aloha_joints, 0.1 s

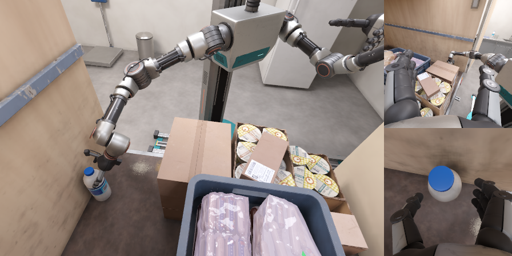R joints -43 64 41 61 -140 69 -7, 168 -929 699, -25 -51 -82, -89 45 0, 103, tips 0 -61 145, 23 59 147, 0 59 147, -23 59 147. L joints 71 -1 -19 72 -74 85 -131, 534 -70 1288, -30 -95 -7, -96 30 1, 126, tips 0 76 145, 23 -74 147, 0 -74 147, -23 -74 147. Torso joints 612. Base. Camera 785 -865 1502, -56 41 -72, 56 83 4
[1.234, -0.020, -0.336, 1.251, -1.290, 1.492, -2.282, 1.00, 0.000, 0.076, 0.145, 0.023, -0.074, 0.147, 0.000, -0.074, 0.147, -0.023, -0.074, 0.147, -0.745, 1.122, 0.714, 1.063, -2.439, 1.203, -0.129, 0.82, 0.000, -0.061, 0.145, 0.023, 0.059, 0.147, 0.000, 0.059, 0.147, -0.023, 0.059, 0.147, 0.612, 0.000, 0.000, 0.000]

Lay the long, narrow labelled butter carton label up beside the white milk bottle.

[1.233, -0.020, -0.337, 1.251, -1.291, 1.491, -2.282, 1.00, 0.000, 0.076, 0.145, 0.023, -0.074, 0.147, 0.000, -0.074, 0.147, -0.023, -0.074, 0.147, -0.872, 1.110, 0.871, 1.236, -2.436, 1.329, -0.106, 0.84, 0.000, -0.063, 0.145, 0.023, 0.061, 0.147, 0.000, 0.060, 0.147, -0.023, 0.061, 0.147, 0.612, 0.000, 0.000, 0.000]
